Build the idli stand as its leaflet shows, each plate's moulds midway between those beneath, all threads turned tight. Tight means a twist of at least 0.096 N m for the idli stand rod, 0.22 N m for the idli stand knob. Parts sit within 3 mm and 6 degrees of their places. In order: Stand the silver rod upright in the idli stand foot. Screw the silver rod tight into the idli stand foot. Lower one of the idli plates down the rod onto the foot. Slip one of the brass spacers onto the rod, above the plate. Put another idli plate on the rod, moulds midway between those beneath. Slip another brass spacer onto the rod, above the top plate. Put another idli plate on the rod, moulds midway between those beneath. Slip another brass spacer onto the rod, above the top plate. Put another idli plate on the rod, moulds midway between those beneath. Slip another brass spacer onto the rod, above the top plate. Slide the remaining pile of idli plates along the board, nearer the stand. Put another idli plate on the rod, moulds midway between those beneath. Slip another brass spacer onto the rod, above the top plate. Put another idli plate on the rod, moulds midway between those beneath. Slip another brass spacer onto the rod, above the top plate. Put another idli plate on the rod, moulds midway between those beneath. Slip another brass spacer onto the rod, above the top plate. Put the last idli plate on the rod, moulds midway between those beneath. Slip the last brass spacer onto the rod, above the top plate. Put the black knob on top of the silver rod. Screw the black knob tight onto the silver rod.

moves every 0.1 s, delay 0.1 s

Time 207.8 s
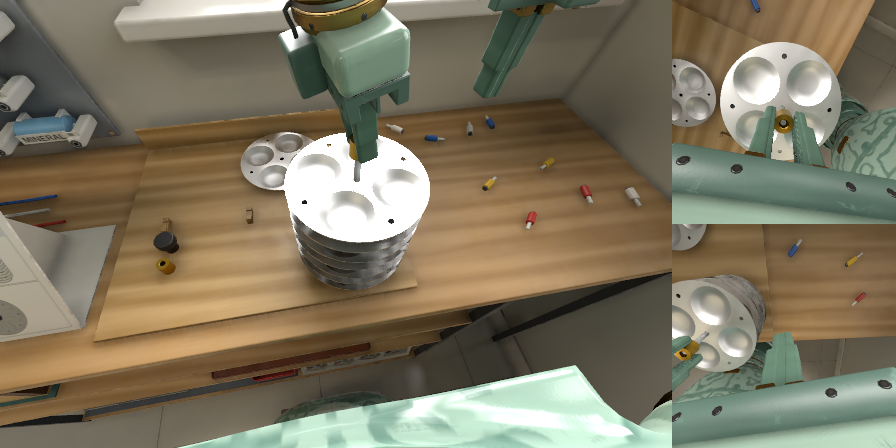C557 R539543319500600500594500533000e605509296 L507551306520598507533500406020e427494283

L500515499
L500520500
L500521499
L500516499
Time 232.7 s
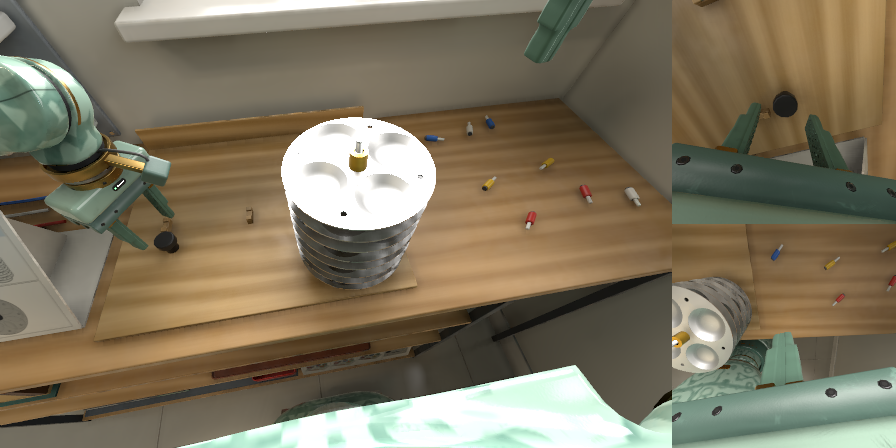C557 R550536322500600499594500534000e610507290 L428596308500600500465500406050e373538260

L500523499
R500499500 L500517499
L500510500
L500504500
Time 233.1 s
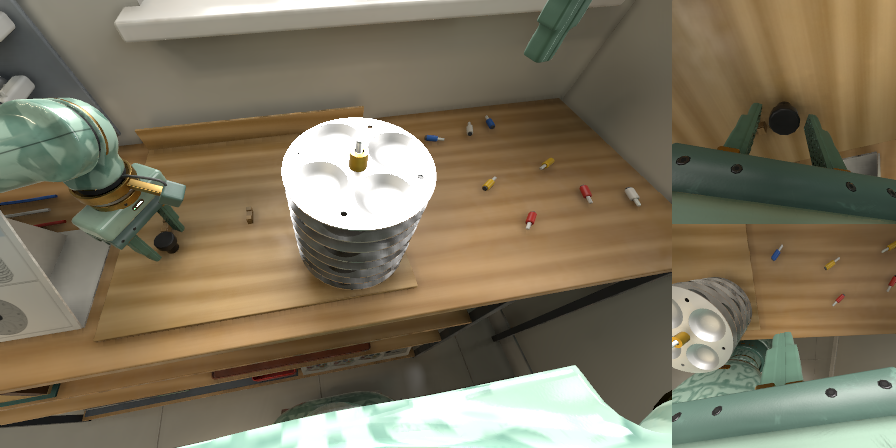C557 R550536322500600499594500534000e610507290 L428604307500600499465499406050e374543260

hold
R500500499
L501499499501500500471
hold
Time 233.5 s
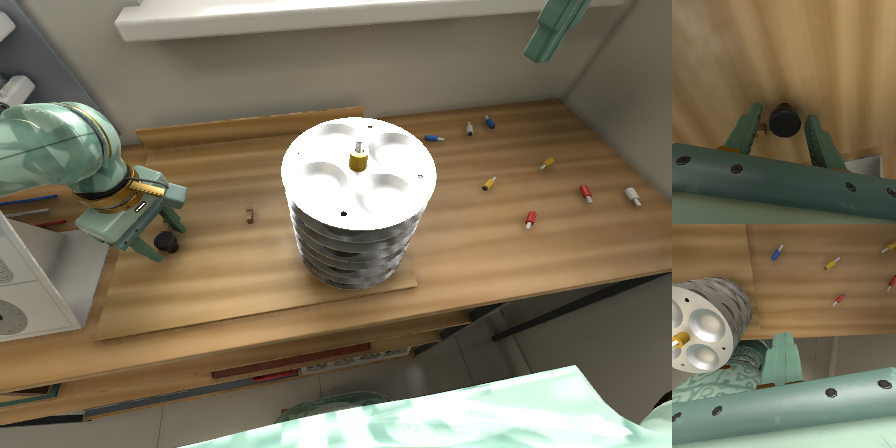C557 R550536322500600499594500534000e610507290 L428605307500600500465500406050e374544260

L500500500
hold
L500496500
L501491499500499500500
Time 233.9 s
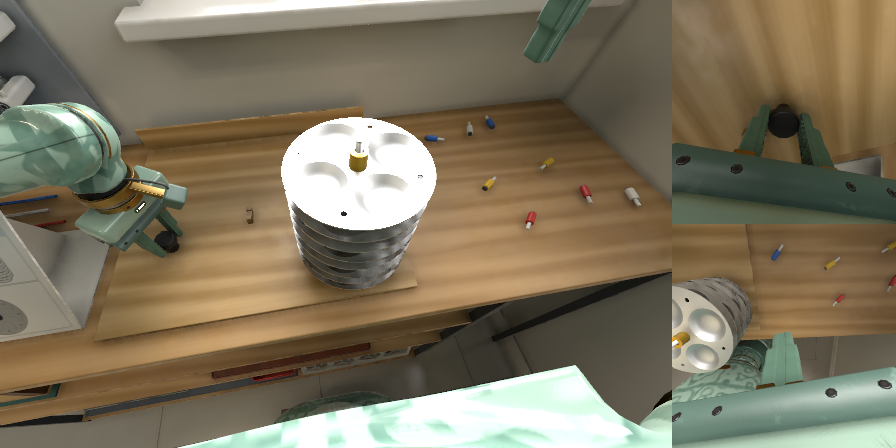C557 R550536322500600499594500534000e610507290 L428605308500600500465500406032e374544259

L504482499500498500500
L510472499500496500500
L518465500499493500500
L526462500499489500500
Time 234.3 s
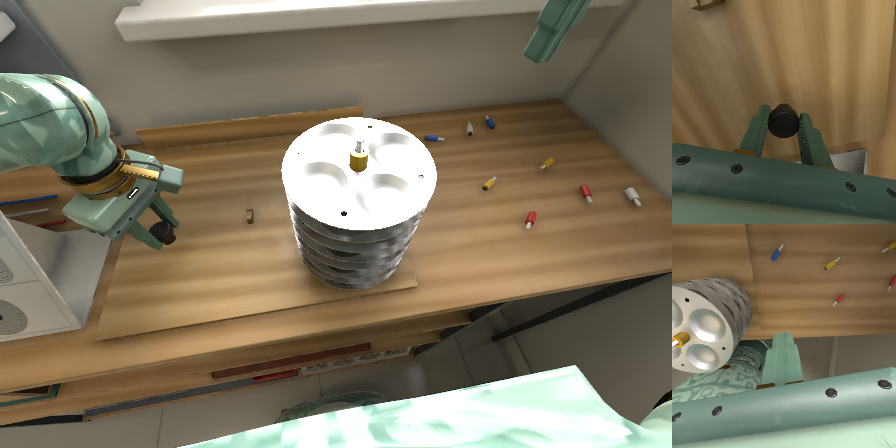C557 R550536322500600499594500534000e610507290 L431596307500600501469501405032e374540261

L531460500500487500500
L533460499500486500500
L534460499500486499500
L535459500500486499500
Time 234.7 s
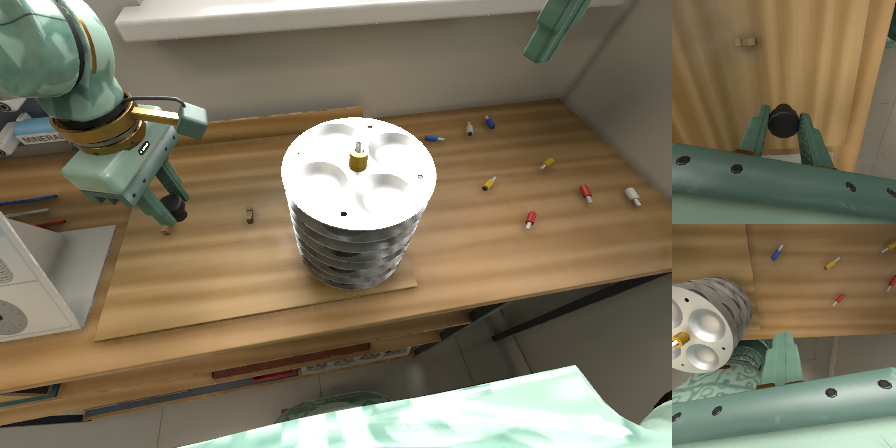C557 R550536322500600499594500534000e610507290 L444578307499600500489500401032e381527269

L535459500500485500500
L535460499500485500500
L536460499500486499500
L535460499500486499500
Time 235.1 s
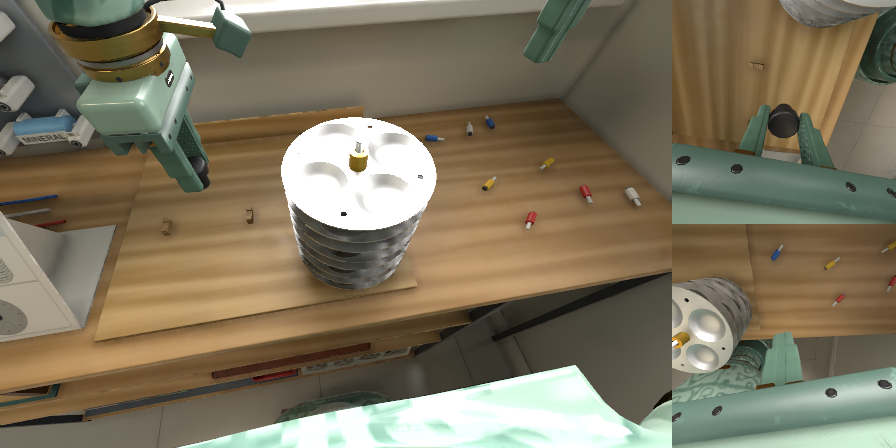C557 R550536322500600499594500534000e610507290 L460560307500600500512500401032e393510275

L535463500500487500500
L537466500500488500500
L539472499500491499500
L540480499501495499500
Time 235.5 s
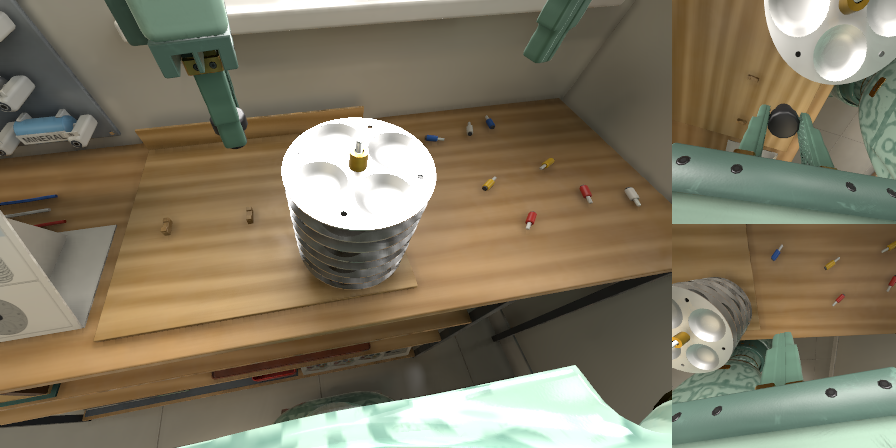C557 R550536322500600499594500534000e610507290 L476545307499600500530500405032e409495277

L541485500
L542489500
L541491499
L538493499e534506510
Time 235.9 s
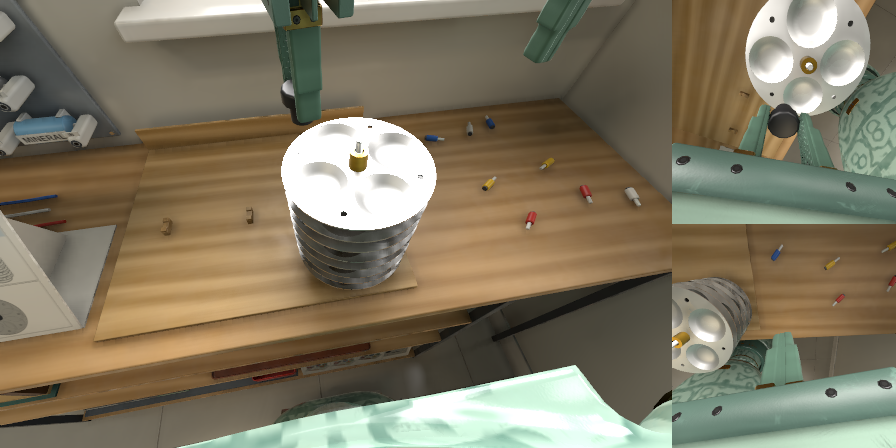C557 R550536322500600499594500534000e610506290 L495538307500600500533500406032e426489279

L530494500e526512512
L519496500e517509508
L511498499e510505504
L505499499e505503502
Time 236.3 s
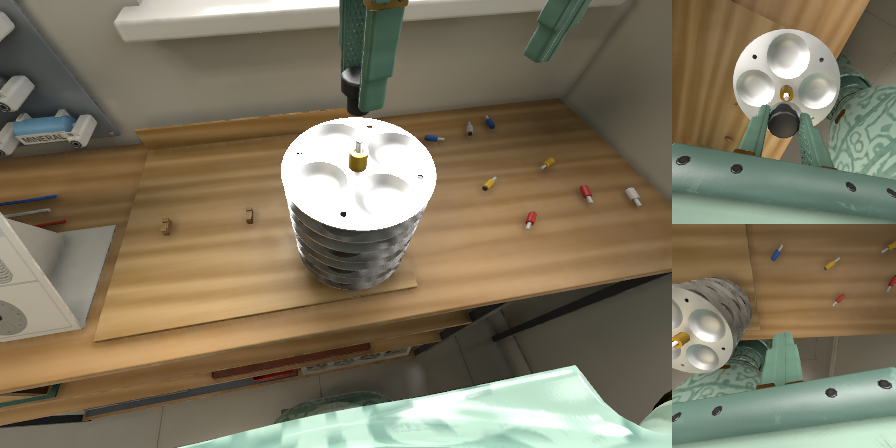C557 R550536322500600499594500534000e610506290 L506536307500600500533500406032e438491282

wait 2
L500499500
hold
L500500499
L500503499
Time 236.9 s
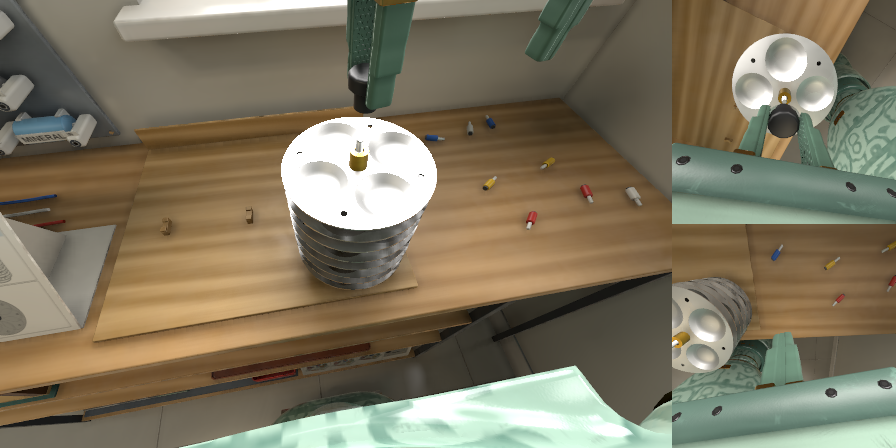C557 R550536322500600499594500534000e610506290 L507536307500600500533500406032e439492283

L499507499
L499511499
L499514499
L499514499
